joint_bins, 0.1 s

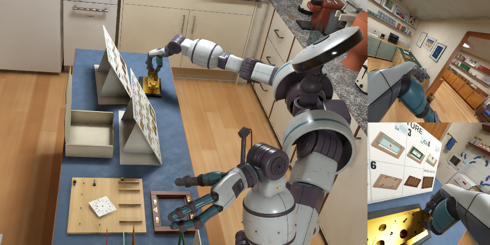R joints 37 62 -13 59 49 -52 19, 666 -878 86, 4 -3 -100, 80 -59 5, 15, tips 21 40 153, 33 76 155, 8 75 154. L joints 29 52 42 135 25 -104 91, 470 636 609, 90 3 -44, -2 -99 -11, 119, tips 21 14 152, 30 -130 154, 6 -130 154. Torso joints 551. Base. Camera 520 1418 1396, -3 -81 -58, -99 -7 15

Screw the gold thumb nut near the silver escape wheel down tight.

127 127 128 132 116 125 147 0 128 128 128 128 128 128 128 128 128 128 128 128 128 128 128 128 255 128 128 128 128 128 128 128 128 128 128 128 128 128
